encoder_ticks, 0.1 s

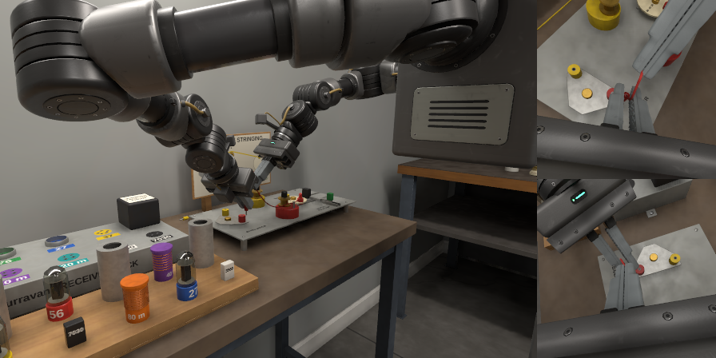R joints 86 7 -102 97 -33 -8 -90, 485 148 132, 7 70 -72, 100 -10 0, 0. L joints 75 56 -99 118 -30 -7 -108, 486 176 88, 26 -66 -71, -93 -37 0, 9. Torso joints 775. Base. Camera -110 659 309, 71 -67 -21, -68 -73 0
3027,2131,885,3153,1671,1961,1022,0,2903,2684,923,3390,1706,1973,820,9,775,0,0,2048

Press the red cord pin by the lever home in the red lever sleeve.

3017,2145,878,3153,1680,1964,1004,0,2907,2679,926,3379,1702,1981,821,0,775,0,0,2048
